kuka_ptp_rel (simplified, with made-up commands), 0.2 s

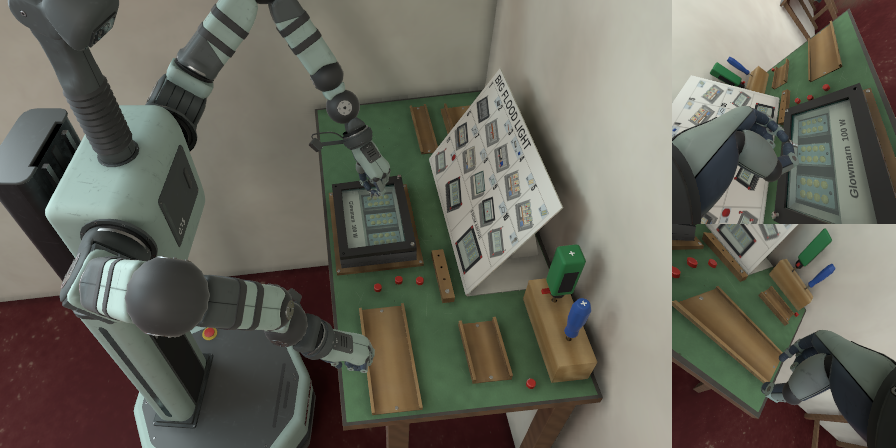R joints 138 27 15 133 19 29 -19, 444 -200 891, 0 1 -100, 99 12 0, 23, tips 12 14 104, 13 64 105, 5 37 62, -9 34 55. L joints 141 29 -1 121 -13 -1 -64, 456 207 904, -2 -3 -100, -73 69 -1, 0, tips 15 -32 91, 16 -49 91, 5 -37 55, -8 -35 49. Torso joints 712. Base. Camera 536 -674 1869, -12 63 -77, 99 9 -8

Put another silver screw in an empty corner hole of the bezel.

R: PTP_REL {A1 0.00, A2 -0.03, A3 0.02, A4 0.01, A5 0.02, A6 0.01, A7 0.05}
R: GRIP(23.5)
L: PTP_REL {A1 3.32, A2 5.16, A3 -7.97, A4 3.30, A5 -2.55, A6 -2.56, A7 -9.68}
L: SET_thumb({thumb_x 0.7, thumb_y -0.9, thumb_z -0.6})
L: SET_ring({ring_x 0.0, ring_y -1.0, ring_z -1.2})
